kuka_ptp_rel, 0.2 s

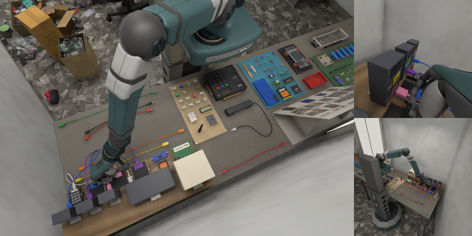R joints 63 66 90 -23 39, 389 -575 907, 46 -6 -89, -5 -100 4, 0, tips 16 38 107, 19 51 108, 6 44 63. Torso joints 801. Base. Camera 520 -355 1690, -33 18 -93, 40 92 3

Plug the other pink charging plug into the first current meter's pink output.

PTP_REL {A1 -0.07, A2 0.03, A3 -0.16, A4 0.21, A5 0.09}
